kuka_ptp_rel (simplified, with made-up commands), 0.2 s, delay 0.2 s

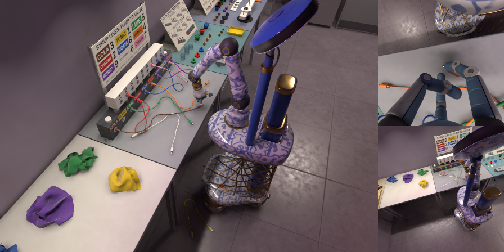R joints 9 11 4 136 -19 43 -38, 319 -78 883, -18 -19 -96, 65 71 -26, 26, tips 0 29 102, 15 8 147, -15 9 147. Torso joints 497. Base. Camera -143 1226 2169, 27 -62 -74, -92 -39 -1

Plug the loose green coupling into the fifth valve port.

PTP_REL {A1 0.16, A2 -2.32, A3 0.13, A4 -1.06, A5 1.06, A6 3.21, A7 -1.47}
GRIP(25.4)
